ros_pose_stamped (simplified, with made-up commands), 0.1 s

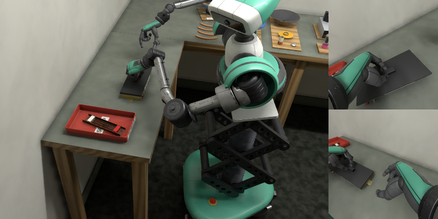R 459 -372 917, 0 50 -86, 100 0 0, 32, tips 15 15 124, 15 79 126, 6 43 74, -10 40 66, -21 39 60. L 508 -174 854, -1 -25 -97, -98 17 -3, 10, tips 16 -33 124, 23 -58 125, 8 -58 124, -10 -43 56, -22 -42 51. Base. Camera 385 1202 1850, -1 -75 -66, -100 -1 3
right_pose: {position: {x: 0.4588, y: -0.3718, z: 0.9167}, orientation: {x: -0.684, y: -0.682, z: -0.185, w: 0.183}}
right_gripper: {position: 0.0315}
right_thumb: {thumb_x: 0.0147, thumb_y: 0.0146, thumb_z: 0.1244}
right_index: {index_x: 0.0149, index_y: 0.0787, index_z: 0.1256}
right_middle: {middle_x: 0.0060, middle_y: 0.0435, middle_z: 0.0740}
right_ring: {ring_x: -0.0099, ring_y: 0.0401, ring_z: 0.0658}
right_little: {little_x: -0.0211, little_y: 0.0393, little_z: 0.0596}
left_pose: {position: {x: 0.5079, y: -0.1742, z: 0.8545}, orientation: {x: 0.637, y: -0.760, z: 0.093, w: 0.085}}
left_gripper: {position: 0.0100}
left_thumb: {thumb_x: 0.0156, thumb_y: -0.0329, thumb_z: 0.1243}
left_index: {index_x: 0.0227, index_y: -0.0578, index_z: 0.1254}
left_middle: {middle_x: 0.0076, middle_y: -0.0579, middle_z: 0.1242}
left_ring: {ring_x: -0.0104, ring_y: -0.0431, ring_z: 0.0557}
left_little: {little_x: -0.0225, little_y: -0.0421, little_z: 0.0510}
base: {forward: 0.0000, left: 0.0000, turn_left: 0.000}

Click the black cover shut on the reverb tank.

right_pose: {position: {x: 0.4606, y: -0.3728, z: 0.9161}, orientation: {x: -0.684, y: -0.681, z: -0.185, w: 0.184}}
right_gripper: {position: 0.0319}
right_thumb: {thumb_x: 0.0147, thumb_y: 0.0147, thumb_z: 0.1244}
right_index: {index_x: 0.0148, index_y: 0.0789, index_z: 0.1256}
right_middle: {middle_x: 0.0060, middle_y: 0.0435, middle_z: 0.0734}
right_ring: {ring_x: -0.0099, ring_y: 0.0400, ring_z: 0.0654}
right_little: {little_x: -0.0208, little_y: 0.0395, little_z: 0.0595}
left_pose: {position: {x: 0.5071, y: -0.1738, z: 0.8346}, orientation: {x: 0.638, y: -0.760, z: 0.085, w: 0.086}}
left_gripper: {position: 0.0000}
left_thumb: {thumb_x: 0.0185, thumb_y: -0.0620, thumb_z: 0.1122}
left_index: {index_x: 0.0205, index_y: -0.0435, index_z: 0.1197}
left_middle: {middle_x: 0.0059, middle_y: -0.0457, middle_z: 0.1191}
left_ring: {ring_x: -0.0105, ring_y: -0.0433, ring_z: 0.0554}
left_little: {little_x: -0.0221, little_y: -0.0420, little_z: 0.0512}
base: {forward: 0.0001, left: 0.0001, turn_left: 0.000}
